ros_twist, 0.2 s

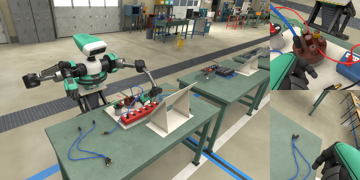R 466 -324 320, 1 1 -100, 99 -14 1, 16, tips 15 25 124, 16 68 125, 6 44 74, -10 40 66, -21 39 60. L 480 271 83, -37 33 -87, 54 84 8, 19, tips 15 -23 124, 15 -71 125, 7 -43 74, -10 -40 66, -21 -39 60. Base. Camera 1429 -644 917, -67 57 -48, 63 77 4

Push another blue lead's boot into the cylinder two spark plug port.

right_twist: {linear: {x: 0.000, y: 0.000, z: 0.000}, angular: {x: 0.00, y: 0.00, z: 0.00}}
right_gripper: {position: 0.015}
right_thumb: {thumb_x: 0.000, thumb_y: 0.000, thumb_z: 0.000}
right_index: {index_x: 0.000, index_y: 0.000, index_z: 0.000}
right_middle: {middle_x: 0.000, middle_y: 0.000, middle_z: 0.000}
right_ring: {ring_x: 0.000, ring_y: 0.000, ring_z: 0.000}
right_little: {little_x: 0.000, little_y: 0.000, little_z: 0.000}
left_twist: {linear: {x: 0.000, y: 0.001, z: -0.033}, angular: {x: 0.00, y: 0.00, z: 0.00}}
left_gripper: {position: 0.020}
left_thumb: {thumb_x: 0.000, thumb_y: 0.000, thumb_z: 0.000}
left_index: {index_x: 0.000, index_y: 0.000, index_z: 0.000}
left_middle: {middle_x: 0.000, middle_y: 0.000, middle_z: 0.000}
left_ring: {ring_x: 0.000, ring_y: 0.000, ring_z: 0.000}
left_little: {little_x: 0.000, little_y: 0.000, little_z: 0.000}
cmd_vel: {linear: {x: 0.000, y: 0.000}, angular: {z: 0.00}}
